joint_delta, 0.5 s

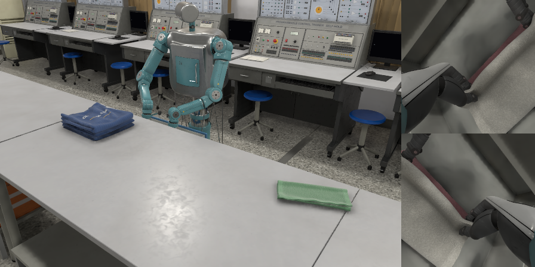R joints 38 20 -68 71 28 -63 51, 413 -117 599, -43 -1 -90, 90 4 -44, 2, tips 15 33 126, 21 50 125, 3 50 126. L joints 27 5 -40 66 11 -68 28, 422 90 598, -43 6 -90, -89 12 43, 2, tips 16 -32 125, 21 -50 126, 8 -50 125. Torso joints 285. Base. Camera 1922 1385 1598, -74 -53 -42, -58 81 0

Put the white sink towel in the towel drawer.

R507501501504506489492553t501478499i500533500m501531499 L505500501509502482499553t499521499i500468500m496469500
